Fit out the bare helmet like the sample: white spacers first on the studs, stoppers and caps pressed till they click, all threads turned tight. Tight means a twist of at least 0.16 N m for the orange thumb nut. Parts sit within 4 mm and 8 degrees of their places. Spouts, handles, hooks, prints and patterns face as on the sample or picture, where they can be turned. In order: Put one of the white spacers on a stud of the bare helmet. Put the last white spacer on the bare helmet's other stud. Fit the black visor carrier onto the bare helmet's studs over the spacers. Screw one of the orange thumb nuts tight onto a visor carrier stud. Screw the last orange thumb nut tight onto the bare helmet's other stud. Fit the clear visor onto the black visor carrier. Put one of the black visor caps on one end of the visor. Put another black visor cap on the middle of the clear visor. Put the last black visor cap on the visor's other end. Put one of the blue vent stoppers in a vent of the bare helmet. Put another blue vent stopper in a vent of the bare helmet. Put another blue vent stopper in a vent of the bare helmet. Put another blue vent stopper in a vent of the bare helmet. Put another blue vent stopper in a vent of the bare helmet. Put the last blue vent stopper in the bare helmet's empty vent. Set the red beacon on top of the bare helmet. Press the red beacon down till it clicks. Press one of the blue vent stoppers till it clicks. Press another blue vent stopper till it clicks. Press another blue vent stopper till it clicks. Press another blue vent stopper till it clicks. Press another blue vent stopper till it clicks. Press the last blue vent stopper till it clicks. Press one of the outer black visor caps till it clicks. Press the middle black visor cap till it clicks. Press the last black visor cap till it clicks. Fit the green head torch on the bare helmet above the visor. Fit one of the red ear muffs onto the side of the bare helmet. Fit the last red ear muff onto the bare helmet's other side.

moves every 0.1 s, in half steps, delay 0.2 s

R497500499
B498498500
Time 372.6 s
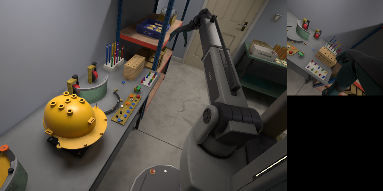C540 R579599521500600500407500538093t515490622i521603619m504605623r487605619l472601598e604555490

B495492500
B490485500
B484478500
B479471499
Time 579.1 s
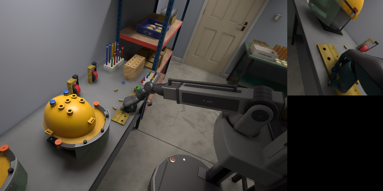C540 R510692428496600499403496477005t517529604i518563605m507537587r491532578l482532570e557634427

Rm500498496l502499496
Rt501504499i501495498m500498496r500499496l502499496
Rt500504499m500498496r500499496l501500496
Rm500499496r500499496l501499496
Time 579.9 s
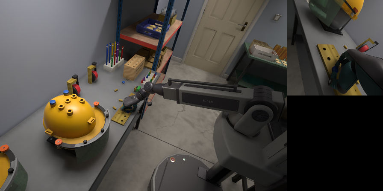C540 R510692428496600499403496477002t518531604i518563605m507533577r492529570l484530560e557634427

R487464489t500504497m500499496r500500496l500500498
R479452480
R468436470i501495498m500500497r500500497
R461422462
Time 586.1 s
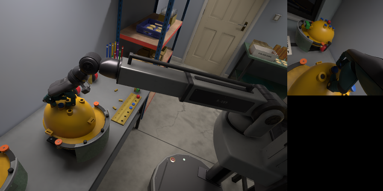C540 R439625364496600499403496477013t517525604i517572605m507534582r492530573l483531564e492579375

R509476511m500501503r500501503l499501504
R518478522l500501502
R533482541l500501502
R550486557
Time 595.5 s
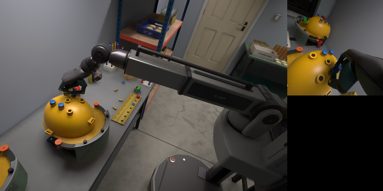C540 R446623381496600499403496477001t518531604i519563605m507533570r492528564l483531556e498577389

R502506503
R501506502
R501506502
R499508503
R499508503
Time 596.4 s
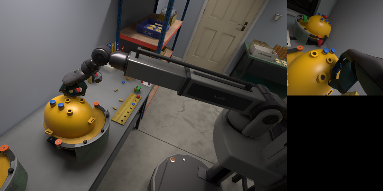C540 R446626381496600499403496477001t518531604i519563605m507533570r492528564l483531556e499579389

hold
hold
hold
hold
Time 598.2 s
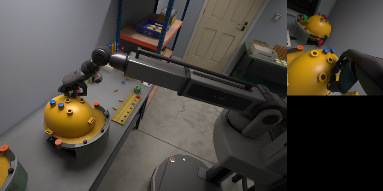C540 R446626381496600499403496477013t517524604i517571606m507535580r492529572l483531564e499579389

R514476515m500501503r500501503l500501502
R526480529m500500502l500500504
R543482549m500500501l500500503
R560490567500498500500
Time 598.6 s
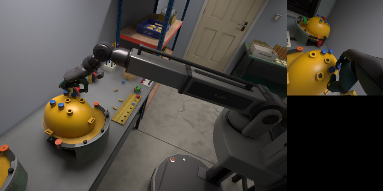C540 R449621384496600499403496477014t517524604i517571606m506536586r492531578l482532569e501575392

R573502576
R576514578500498500500
R575528576499496498500
R573540573
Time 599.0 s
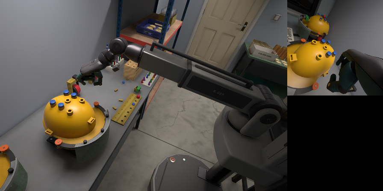C540 R464621399495600499403495476014t517524604i517571606m506536586r492531578l482532570e516575405

R570552568
R568560564500498500500
R566568561
R561574557501498497500
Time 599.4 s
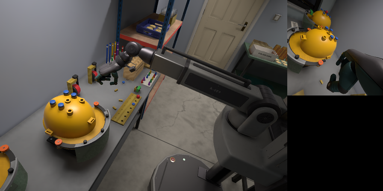C540 R480632414495600498404495474014t517524604i517571606m506536586r492531578l482532570e531585417

R557578552501498497500
R555582549500498500500
R554584547500498500500
R552586548502498499500
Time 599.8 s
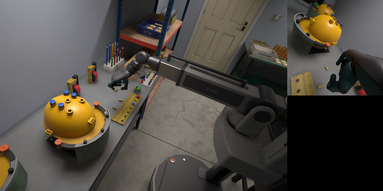C540 R493649426495600498404495472014t517524604i517571606m506536586r492531578l482532570e543599427

R551586547502498499500
R552586548501498497500
R551584551501498497500
R551578551502498499500
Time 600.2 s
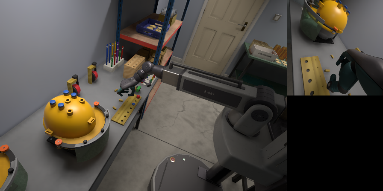C540 R505668436496600498405495471014t517524604i517571606m506536586r492531578l482532570e552615436

R551570551502498499500
R544556546
R531538533500498500500
R519522521
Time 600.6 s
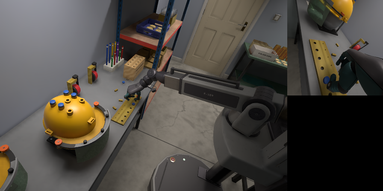C540 R516683447496600498405495469014t517524604i517571606m506536586r492531578l482532570e561627445

hold
hold
R498500501
hold
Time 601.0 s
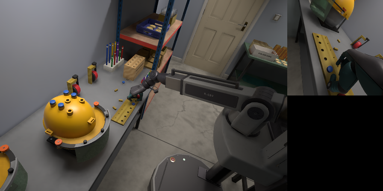C540 R518686450495600498405495469014t517524604i517571606m506536586r492531578l482532570e563630447

hold
hold
R497500499
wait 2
R499506494
R496512486
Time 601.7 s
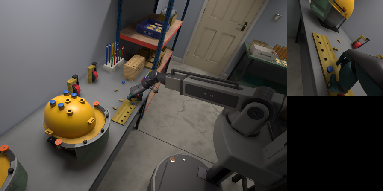C540 R518686450495600499405495469014t517524604i517571606m506536586r492531578l482532570e563630447

R495518487
R498520492
R499522498
R500518500
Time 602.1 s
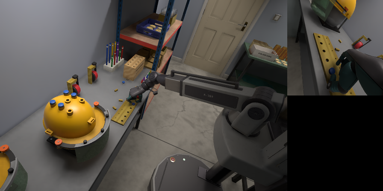C540 R517689447495600499405495469014t517524604i517571606m506536586r492531578l482532570e562633445

R498510501
R498504501
hold
hold
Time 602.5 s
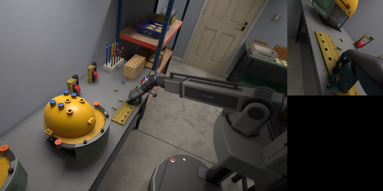C540 R517692447495600499405495469014t517524604i517571606m506536586r492531578l482532570e562635445

Rt500503500i500496499
Rt501505500i501495499
Ri501495499
Ri501495500
Ri500496500
Rt500502501i500496500
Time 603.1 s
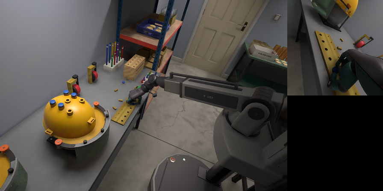C540 R517692447496600499405495469007t517529604i518566605m506536586r492531578l482532570e562635445

Rt500503500i500495499
Rt500499500i500499500
Rt500502499i500497498m500500499r500499498l501500499
Rt501504498i501496497m500498496r500499496l501499496
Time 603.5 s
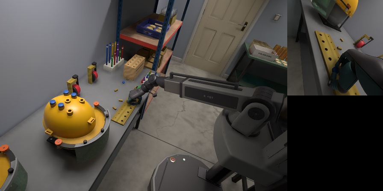C540 R517692447496600499405495469005t517529604i518563605m506536586r492531578l482532570e562635445

Ri501496498l502499496
Rt500504499i501494498m500498496r500499496l502499496
Rm500498496r500499496l501499496
Rm500499496r500499496l501499496
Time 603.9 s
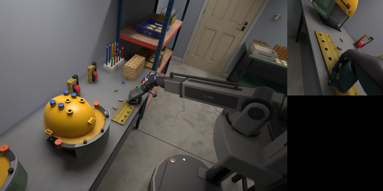C540 R517692447495600499405495469002t518531604i518563604m507534582r492530575l483531566e562635445

Rt500504498m500499496r500499496l501499496
R498496501m500499496r500499496l501500496
R498486501m500499496r500499496
R495470496m500499496r500499496l500500498
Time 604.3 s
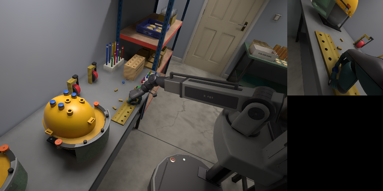C540 R517692447496600499405495469001t518531605i518562605m507533577r492529570l484530561e562634445

R489454486m500499496r500499496l500500498
R481440472
R469430456m500500497r500500497l500501499
R463426445
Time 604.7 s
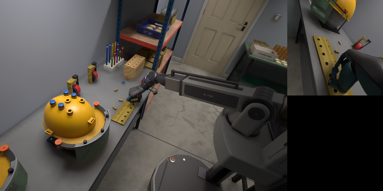C540 R515682443496600499405495469001t518531605i518562605m507531573r492528566l484530557e561626442

R459426438
R458428437t500504497m500501499r499501498
R457430435
R456432433
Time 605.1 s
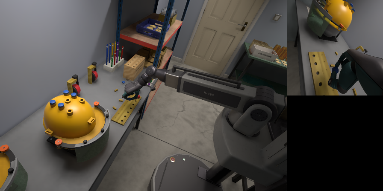C540 R507665430496600499405496469001t518531605i518562605m507532571r492528565l483531557e554612430

R455434431
R455436431
R453438432
R452440431
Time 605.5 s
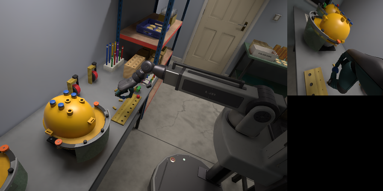C540 R497651415496600499405496469001t518531605i518562605m507533570r492529565l483531556e547600417

R451440429
R451442429
R448446428
R446448428
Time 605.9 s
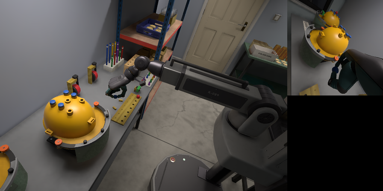C540 R486637399496600499405496469001t518531605i518562605m507533570r492529565l483531556e537589405

R445450426
R442456425
R437462428
R432472429
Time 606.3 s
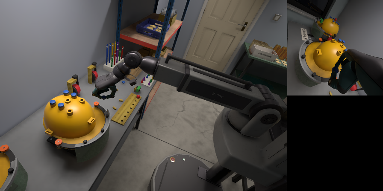C540 R474626382496600499405496469001t518531605i518562605m507533570r492529565l483531556e525580391

R426482430
R426494437
R428504449
R441510463
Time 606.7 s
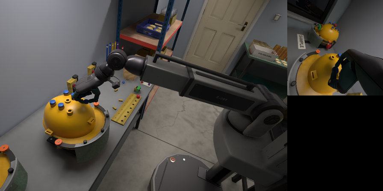C540 R458622366496600499405496469001t518531605i518562605m507533570r492529565l483531556e510576378

R459512478
R478508490
R490504499
hold
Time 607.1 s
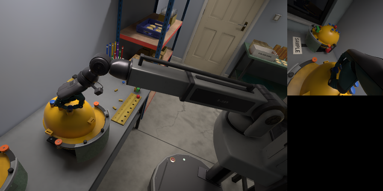C540 R448624360496600499405496469001t518531605i518562605m507533570r492529565l483531556e500578373

hold
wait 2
Rt500504496i501495498r500500498
R500498504
hold
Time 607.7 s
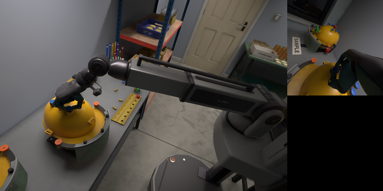C540 R448624360496600499405496469001t518531605i518562605m507533570r492529565l483531556e500578373

R502498503
hold
hold
R499500503
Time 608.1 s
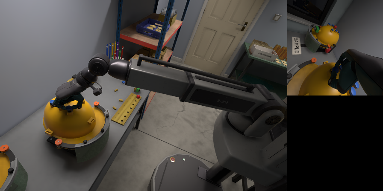C540 R448624360496600499405496469001t518532604i518563605m507533570r492528564l483531556e500578373

R500504504
R502508503
R501508502
R499508503
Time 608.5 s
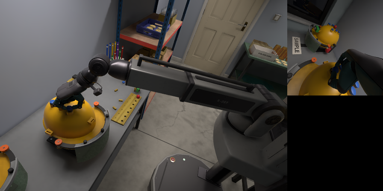C540 R449625360496600499405496469001t518532604i518563605m507533570r492528564l483531556e501579374

R499508503
R499506503
R501506502
R501506502
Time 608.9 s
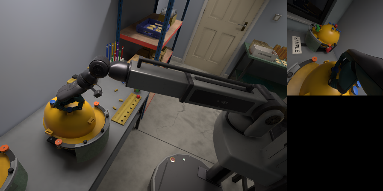C540 R449627360496600499405496469001t518532604i518563605m507533570r492528564l483531556e500580374

hold
R499498503
hold
hold
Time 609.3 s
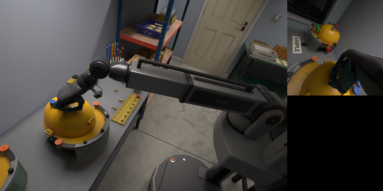C540 R449627360496600499405496469001t518532604i518564605m507533570r492528564l483531556e500580373

hold
hold
hold
Rt499502499i500497499r500500499
Rt499500500i500499500r500500499l499500500
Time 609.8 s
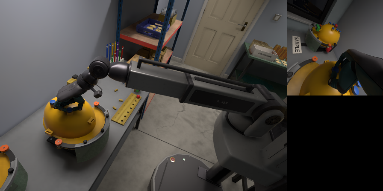C540 R449627360496600499405496469001t518532604i518564605m507533570r492528564l483531556e501580374

Rt500499500i500501500r499500500l500500499
Rr499500500l501500500
Rt500498500i500501500r501500500l501500500
Rt500498500i500501500r501500500
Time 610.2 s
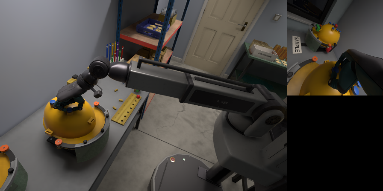C540 R449627360496600499405496469003t518531604i518565606m507533570r491528564l483531556e501580374

Rt500495500i499505500m500500501l500500501
Rt500495500i499506500m500501508r499501506l500500506
Rm500501511l499500510
Rm500502511l499500506
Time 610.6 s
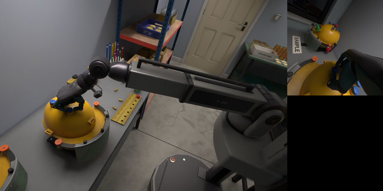C540 R449627360496600499405496469010t518526604i517569606m507533572r492529566l483531557e501580374

R499492503t499499500m500503508r500501503l500501507
R499480503m499503506r500501503l500501506
R502472508500502500500r500501503
R505472520500508500500r500501503l500501504
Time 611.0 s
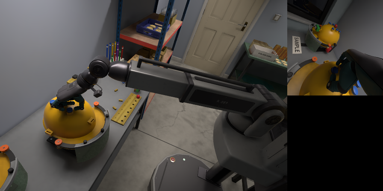C540 R449625360496600499405496469014t517524604i517572606m507536585r492530573l482531566e500579374

R509476543500514500500m500500501r500501503
R517482569500520500500
R523490591500526500500
R528500602500528500500
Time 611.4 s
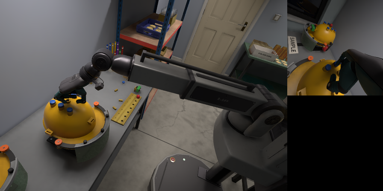C540 R451620369496600499402496479015t517524604i517572606m506536586r492531578l482532570e504574379

R530508605500528500500
R532516604500530500500
R532522604502530499500
R531526603502530499500
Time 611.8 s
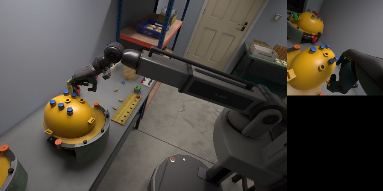C540 R457621392495600499400495501015t517524604i517572606m506536587r492532578l482532570e512576392

R531530600502530499500
R534534601502530499500
R533538599502530499500
R532542597502530499500
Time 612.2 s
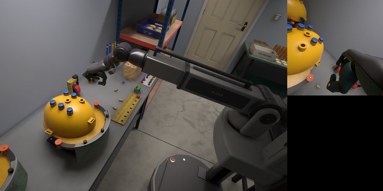C540 R465628414496600501403496523015t517524604i517572606m506536587r492532578l482532570e518581405

R533546595503530501500
R533550592500530500500
R532552590500530500500
R534556589502530499500
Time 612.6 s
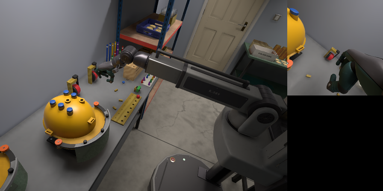C540 R472638435496600502411496545015t517524604i517572606m506536587r492532578l482532570e524590417

R533558587502530499500
R533558587502530499500
R534562585502530499500
R533562583502530499500
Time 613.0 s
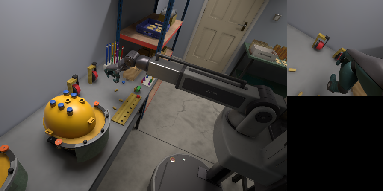C540 R480650454497600502423496564015t517524604i517572606m506536587r492532578l482532570e527600428

R531564584500530500500
R531566584500530500500
R531564584502530499500
R531564584502530499500
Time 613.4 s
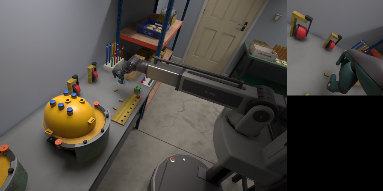C540 R487664472497600503440496580015t517524604i517572606m506536587r492532578l482532570e529612439

R529564585500530500500
R528562586501530502500
R524556583503530501500
R521550578502528499500
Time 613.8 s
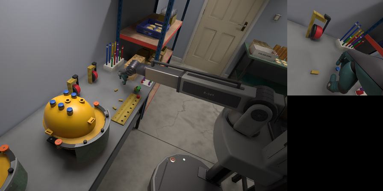C540 R494678491498600503460496591015t517524604i517572606m506536587r492532578l482532570e529624452

R517540564502522499500
R513526546502514499500
R506514526500508500500
hold
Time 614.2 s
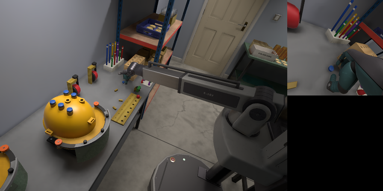C540 R498687505499600504476496597015t517524604i517572606m506536587r492532578l482532570e528632463

R499502503
hold
hold
hold
hold
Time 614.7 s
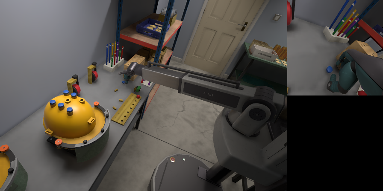C540 R498688507498600504477496597015t517524604i517572606m506536587r492532578l482532570e528632464

R499500498
hold
R499500498
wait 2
R492506502
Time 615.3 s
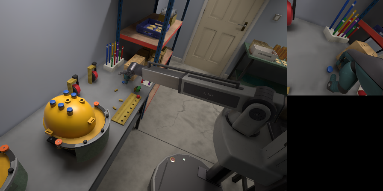C540 R498688506498600504477496597015t517524604i517572606m506536587r492532578l482532570e528632463

R486514504
R489520504
R492524502
R496522500
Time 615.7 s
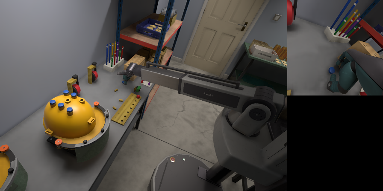C540 R496690507498600504477496597015t517524604i517572606m506536587r492532578l482532570e526635464

R498520501
hold
hold
R500500500
